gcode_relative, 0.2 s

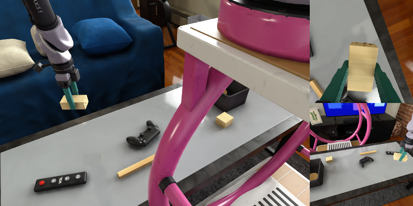R 445 -657 180, 0 0 -100, -50 -87 0, 46. Camera 495 37 662, -39 -68 -62, -86 51 -1

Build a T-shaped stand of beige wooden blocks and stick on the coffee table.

G91 G1 X-7.6 Y-0.9 Z-14.4 A0.0 B0.0 C3.5 S36.3
